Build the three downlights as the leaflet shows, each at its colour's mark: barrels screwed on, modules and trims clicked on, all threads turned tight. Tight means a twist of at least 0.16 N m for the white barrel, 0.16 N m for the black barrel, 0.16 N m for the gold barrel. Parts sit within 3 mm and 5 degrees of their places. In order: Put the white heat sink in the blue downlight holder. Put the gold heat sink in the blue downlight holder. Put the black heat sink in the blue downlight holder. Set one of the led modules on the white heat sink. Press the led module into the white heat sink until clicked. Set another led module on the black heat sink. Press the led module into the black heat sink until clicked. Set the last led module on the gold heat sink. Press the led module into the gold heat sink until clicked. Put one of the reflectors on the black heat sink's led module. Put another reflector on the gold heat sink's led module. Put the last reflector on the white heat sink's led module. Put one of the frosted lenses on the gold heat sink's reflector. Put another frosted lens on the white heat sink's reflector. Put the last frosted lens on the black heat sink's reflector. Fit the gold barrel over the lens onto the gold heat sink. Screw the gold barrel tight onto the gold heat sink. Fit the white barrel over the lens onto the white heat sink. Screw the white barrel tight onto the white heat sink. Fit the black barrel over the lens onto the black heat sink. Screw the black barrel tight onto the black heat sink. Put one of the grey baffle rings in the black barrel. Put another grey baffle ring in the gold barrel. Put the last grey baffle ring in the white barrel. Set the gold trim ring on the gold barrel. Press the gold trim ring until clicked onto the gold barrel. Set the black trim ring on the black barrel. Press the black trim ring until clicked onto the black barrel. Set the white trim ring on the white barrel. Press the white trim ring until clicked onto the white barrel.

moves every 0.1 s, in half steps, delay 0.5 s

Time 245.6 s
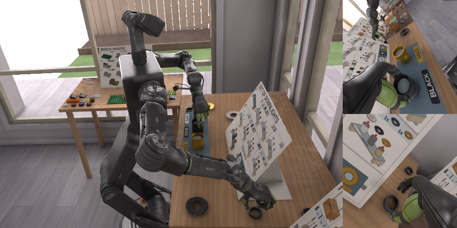C532 R562722433500600500600500503058t515510624i524583625m506583625r490540566l479539560e475635413 L516705554500600500491500600050t519486624i523420625m505423625r491460561l479460555e504656653

hold
L497498503500502500500r500499499l500499498
R497508503
R495524504 L497498503
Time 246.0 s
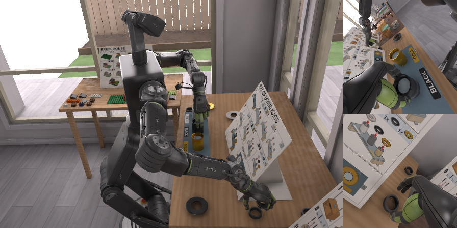C532 R562722433500600500600500503058t515510624i524583625m506583625r490540566l479539560e475635413 L516705554500600501492499600050t516486625i523420625m506423625r491460558l479460553e504655653

R494534502t500505500i500495500m500495500 Lr500498499
R496532501
R497522503t500505500i500495500m500495500
Rt500504500i500495500m500495500
